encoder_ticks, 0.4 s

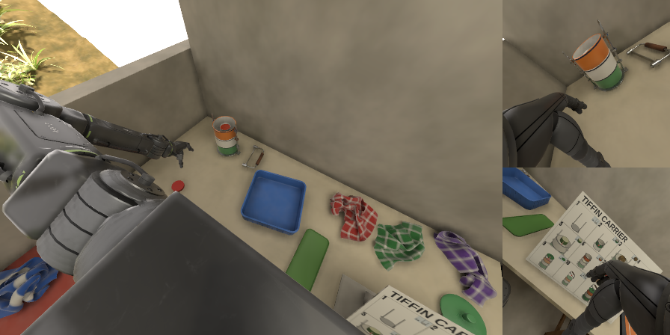R joints 27 118 -133 133 -88 -46 150, 59 -399 988, 0 0 -100, 100 0 0, 81, tips 13 -10 103, 18 89 104, 3 90 105, -11 90 102, -24 88 86. L joints 21 97 -77 99 -3 -15 113, 331 561 938, 0 0 -100, -93 -38 0, 81, tips 13 11 103, 20 -89 104, 5 -89 105, -8 -33 55, -18 -33 50. Torso joints 883. Base. Head 35 55. Camera 109 42 1543, 47 33 -82, 57 -82 0
2358,3387,535,3565,1048,1525,3753,81,13,-10,103,18,89,104,3,90,105,-11,90,102,-24,88,86,2282,3157,1177,3180,2012,1874,3333,81,13,11,103,20,-89,104,5,-89,105,-8,-33,55,-18,-33,50,883,0,0,2048,2446,2674

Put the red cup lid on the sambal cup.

2358,3387,535,3565,1048,1525,3753,81,13,-10,103,18,89,104,3,90,105,-11,90,102,-24,88,86,2350,3145,950,3185,1692,1763,3729,81,13,10,103,20,-90,104,5,-90,105,-8,-33,55,-18,-33,50,883,0,0,2048,2445,2674
